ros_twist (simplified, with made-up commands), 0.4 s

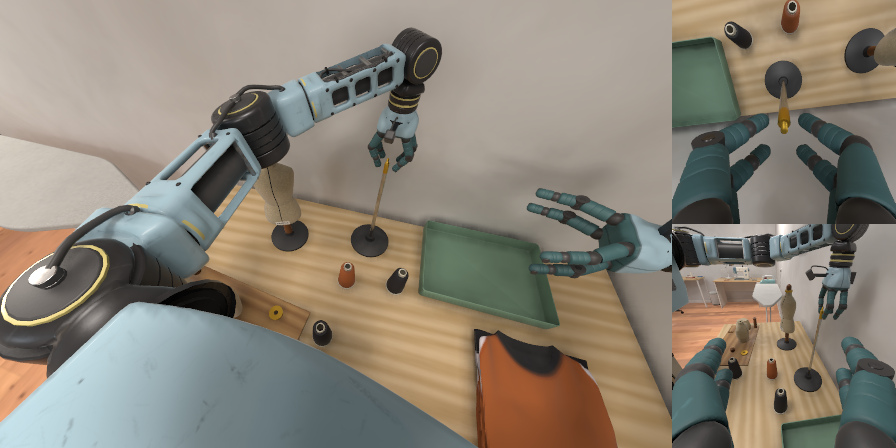R 462 -164 424, -7 97 -22, 100 8 3, 112, tips 19 -66 131, 19 66 131, -19 66 131, -19 -66 131. L 588 139 361, -1 1 -100, -9 100 1, 28, tips 19 22 131, 19 -23 131, -19 -22 131, -19 22 131. Base. Head 29 54. Camera 119 34 729, 51 28 -81, 48 -88 0

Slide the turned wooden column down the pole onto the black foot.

right_twist: {linear: {x: 0.000, y: 0.000, z: 0.000}, angular: {x: 0.00, y: 0.00, z: 0.00}}
right_gripper: {position: 0.112}
right_thumb: {thumb_x: 0.000, thumb_y: 0.000, thumb_z: 0.000}
right_index: {index_x: 0.000, index_y: 0.000, index_z: 0.000}
right_middle: {middle_x: 0.000, middle_y: 0.000, middle_z: 0.000}
right_ring: {ring_x: 0.000, ring_y: 0.000, ring_z: 0.000}
left_twist: {linear: {x: -0.001, y: 0.002, z: 0.107}, angular: {x: 0.00, y: 0.00, z: 0.00}}
left_gripper: {position: 0.049}
left_thumb: {thumb_x: -0.002, thumb_y: 0.029, thumb_z: 0.001}
left_index: {index_x: 0.000, index_y: -0.023, index_z: 0.002}
left_middle: {middle_x: 0.000, middle_y: -0.026, middle_z: 0.000}
left_ring: {ring_x: 0.000, ring_y: 0.027, ring_z: 0.000}
cmd_vel: {linear: {x: 0.000, y: 0.000}, angular: {z: 0.000}}
head: {pan: 0.00, tilt: 0.00}
